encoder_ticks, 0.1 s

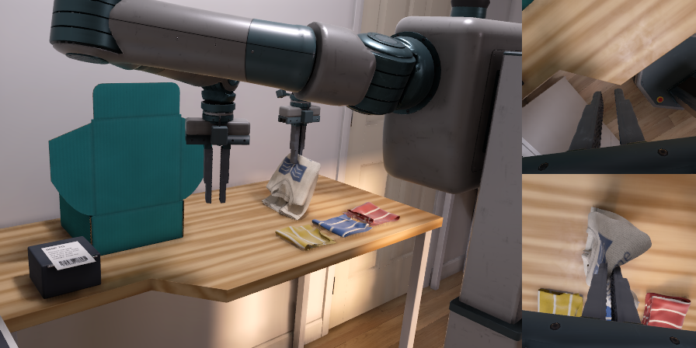R joints 91 35 -102 95 -90 79 66, 639 -186 168, 0 0 -100, -9 -100 0, 7. L joints 109 64 -119 141 -94 76 46, 398 302 201, 0 -1 -100, -50 -87 0, 18. Torso joints 806. Base. Camera -420 916 547, 71 -65 -27, -66 -75 6
3087,2443,890,3128,1023,2944,2793,7,3283,2771,696,3648,975,2909,2566,18,806,0,0,2048

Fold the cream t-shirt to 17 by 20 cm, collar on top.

3124,2430,912,3133,1058,2984,2807,4,3283,2771,696,3648,975,2909,2566,18,806,0,0,2048
